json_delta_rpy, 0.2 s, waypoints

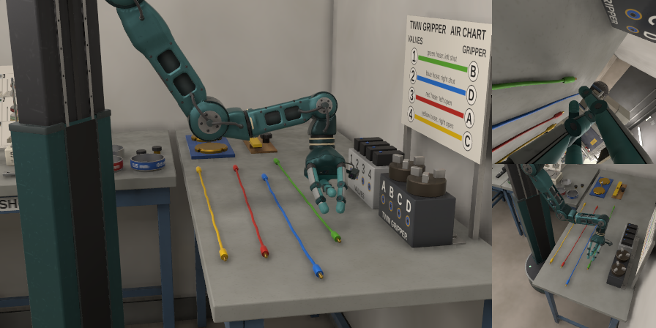R 509 115 60, 39 -70 -60, 29 -53 80, 31, tips 0 35 135, 16 9 162, -15 9 161. Base. Camera 909 -1158 526, -41 87 -27, 90 43 -1

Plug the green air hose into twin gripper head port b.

{"arm": {"position": {"x": 0.2, "y": -0.9, "z": -10.1}, "rotation": {"roll": 0.0, "pitch": 0.0, "yaw": 0.1}, "thumb": {"thumb_x": 0.0, "thumb_y": 0.3, "thumb_z": 0.3}, "index": {"index_x": 0.2, "index_y": -0.5, "index_z": 0.0}, "middle": {"middle_x": 0.2, "middle_y": 0.5, "middle_z": 0.0}}, "base": {"forward": 0.3, "left": 0.0, "turn_left": 0.0}}
